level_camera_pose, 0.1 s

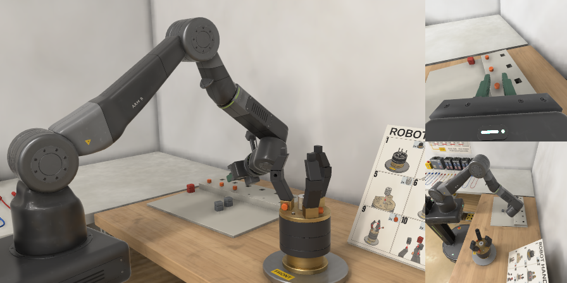R 53 394 1418, -40 47 79, 89 0 46, 26. Base. Camera 466, -1 19 98, 100 4 0
R513599605460547579589500546026 B500500500

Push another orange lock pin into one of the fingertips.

R513599604
